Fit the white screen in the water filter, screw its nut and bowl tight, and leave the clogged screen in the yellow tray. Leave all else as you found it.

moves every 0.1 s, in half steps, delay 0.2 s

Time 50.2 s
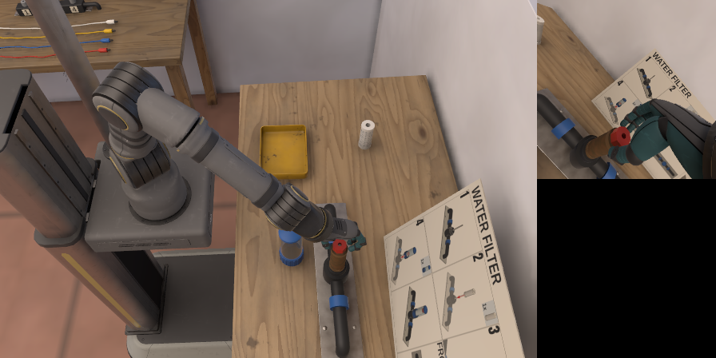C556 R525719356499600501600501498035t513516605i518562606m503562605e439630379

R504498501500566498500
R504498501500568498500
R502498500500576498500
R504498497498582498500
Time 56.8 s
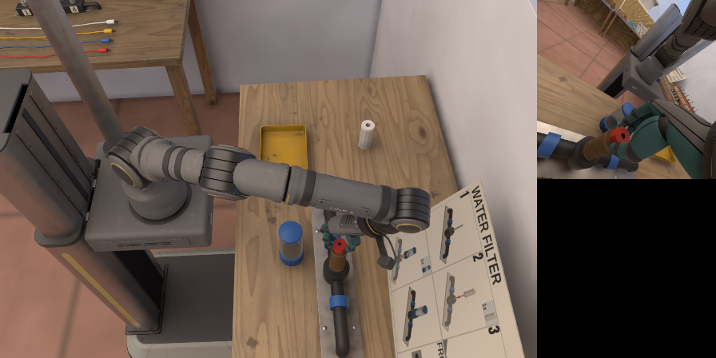C556 R525718356500600500407500537023t514520605i519555607m503554605e474664365

R500496500500514498500t500495500i500507499m500507500
R500498500500552500500i499507499m500509500
R500498502500596500500t499498500i499505499m500506500
R500500500502626500500m500501500
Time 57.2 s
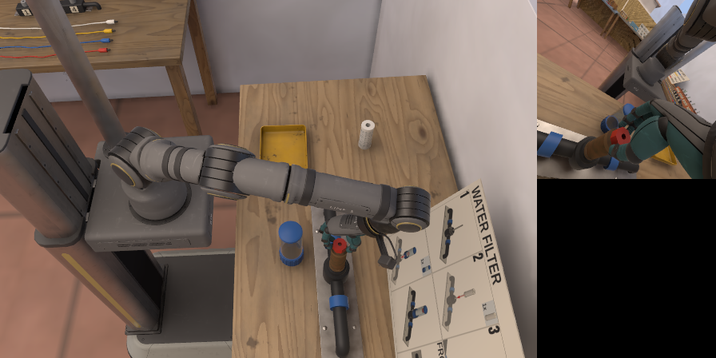C556 R525718355500600500408500538029t513517605i519559606m503558605e474664365

R500498500502638500500t499501500i499500500m500499500e433444465
R500498502502642500500i499499500
R500498502502644500500
R500498502502644500500
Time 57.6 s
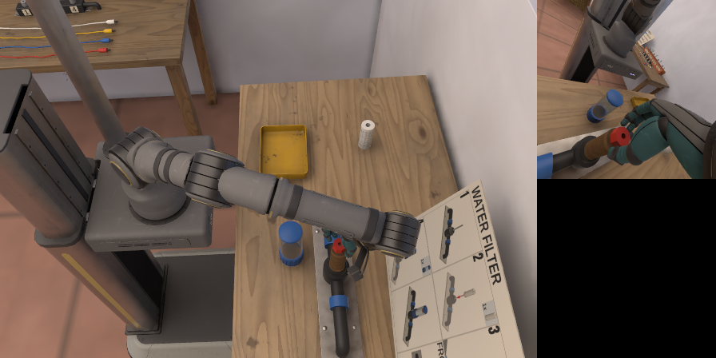C556 R525718356500600499447501585036t513515605i518563605m503563605e468660359

R500498500502644498500
R500498500500644498500
R500498498500644498500
R500498498500642500500
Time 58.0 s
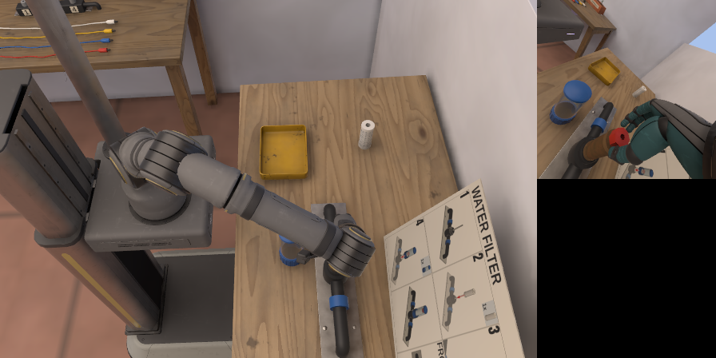C556 R525718356500600500527500596035t512516605i518563605m503563605e453645360

R500500498500640500500
R502500498500630498500
R500500498500620498500
R500500498500606498500
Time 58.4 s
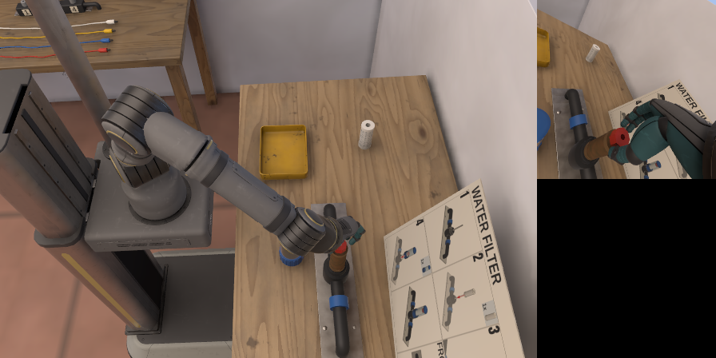C556 R525718356499600500584501554035t512516605i518563605m503563605e442633372

R502498500500588498500
R504498501498574498500
R504498501498568498500
R504498501500568500500
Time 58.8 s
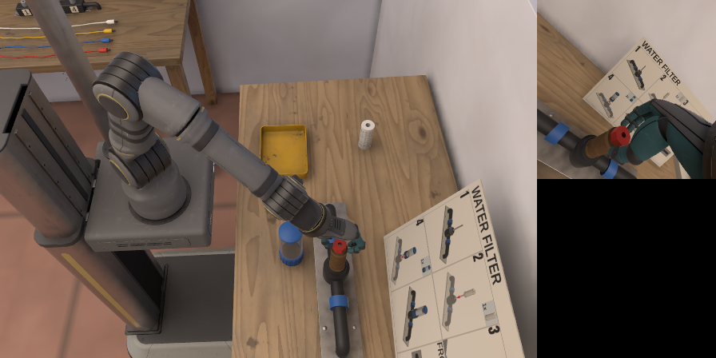C556 R525718356499600501598501481035t512516605i518563605m503563605e439629384

R502498500500574500500
R504498497498580500500
R503496495496586499500
R503496495496602499500
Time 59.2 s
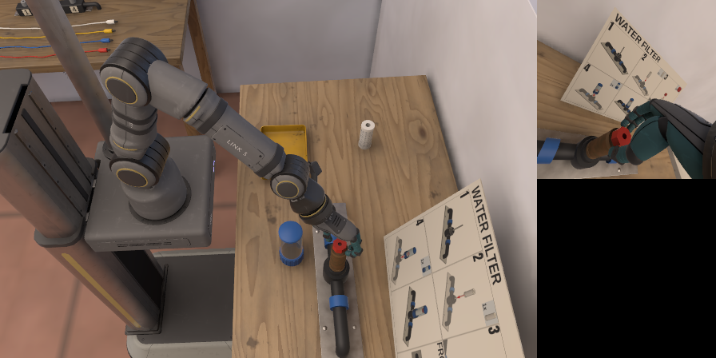C556 R525718356499600501586501449035t512516605i518563605m503563605e441628391

R501496496498620500500
R501498496498636500500
R502500498498642502500e595554523
R500502500498642502500
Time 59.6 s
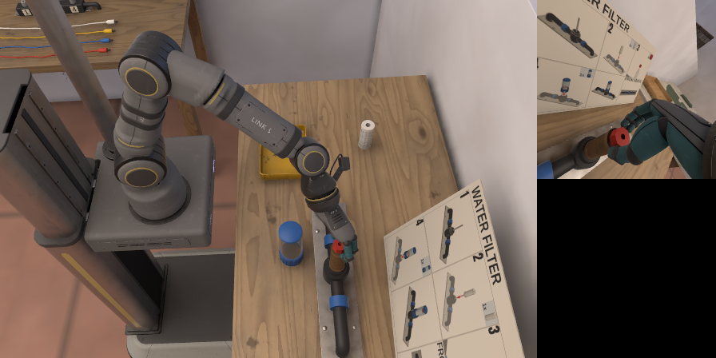C556 R525718356500600501540501408035t512516605i518563605m503563605e447630397

R498502500500642502500
R498502500500642502500
R498504502500642502500
R498504502502642502500
